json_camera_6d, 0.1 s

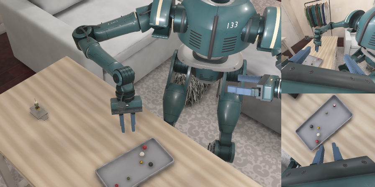R -46 130 1320, 6 92 40, -99 10 -8, 26. L 313 -33 1153, -87 -13 48, 49 -33 81, 110. Base. Camera 1119, 0 -71 -70
{"right": {"position": [-0.046, 0.130, 1.320], "rotation": [0.114, 0.388, -0.915, -0.992, 0.098, -0.082], "gripper": 0.026}, "left": {"position": [0.313, -0.033, 1.153], "rotation": [-0.051, -0.937, -0.346, 0.492, -0.325, 0.808], "gripper": 0.110}, "base": [0.000, 0.000, 0.000]}

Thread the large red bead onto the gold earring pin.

{"right": {"position": [-0.005, 0.158, 1.326], "rotation": [0.236, 0.336, -0.912, -0.966, 0.185, -0.182], "gripper": 0.026}, "left": {"position": [0.313, -0.033, 1.153], "rotation": [-0.051, -0.937, -0.346, 0.492, -0.325, 0.808], "gripper": 0.110}, "base": [0.000, 0.000, 0.000]}
